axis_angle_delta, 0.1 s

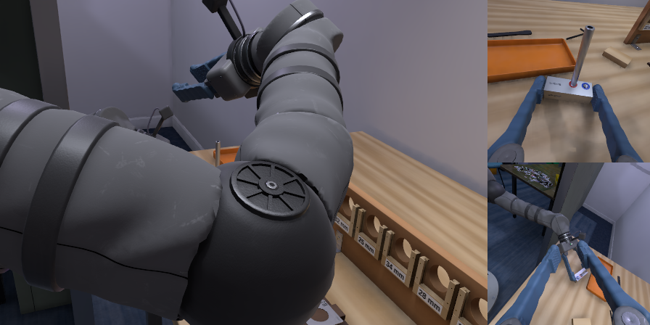R 561 -119 292, 13 92 -38, 86 9 50, 30. L 718 6 22, 60 -66 -45, -74 -67 0, 79. Camera 91 -671 471, 67 62 -40, 69 -72 4

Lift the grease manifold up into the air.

right position: 0.0 0.0 0.0
left position: -0.1 0.0 1.6; rotation: 0.00 0.00 -1.00 0.5; gripper: 6.9
